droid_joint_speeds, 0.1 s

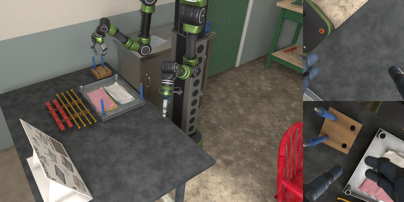R joints 14 0 135 -28 -103 -149, 414 -352 1010, 0 1 -100, -52 86 1, 35, tips 0 -26 146, 12 26 147, -12 25 146. L joints 24 -13 137 -13 -86 -163, 369 375 962, 1 0 -100, 71 70 0, 113, tips 0 66 146, 12 -64 146, -12 -64 147. Torso joints 654. Base. Camera 1122 1303 1918, -46 -65 -61, -82 58 0

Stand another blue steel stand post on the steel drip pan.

[0.33, 0.16, -0.19, 0.11, 0.08, -0.09, 0.72, 0.000, 0.000, 0.000, 0.000, 0.000, 0.000, 0.000, 0.000, 0.000, 0.00, 0.00, 0.00, 0.00, 0.00, 0.00, 0.11, 0.000, 0.000, 0.000, 0.000, 0.000, 0.000, 0.000, 0.000, 0.000, 0.000, 0.000, 0.000, 0.00]
